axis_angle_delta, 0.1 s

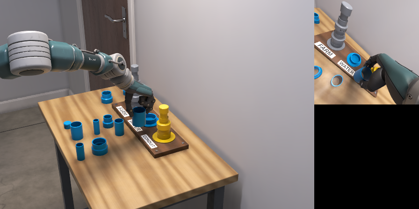R 571 -356 108, -2 0 -100, 100 -5 -2, 41, tips 15 18 124, 24 74 125, 6 75 126, -10 43 56, -22 42 51. Base. Camera -140 -1386 796, 54 70 -47, 79 -61 -1

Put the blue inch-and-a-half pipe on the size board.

position: 4.9 2.9 0.2; rotation: 0.10 -0.15 0.98 2.5; gripper: 2.6; thumb: 0.1 1.3 -0.2; index: -0.1 -0.6 -0.1; middle: 0.0 -0.6 -0.1; ring: 0.0 0.0 0.0; little: 0.1 0.0 0.1
base: 0.0 0.0 0.0
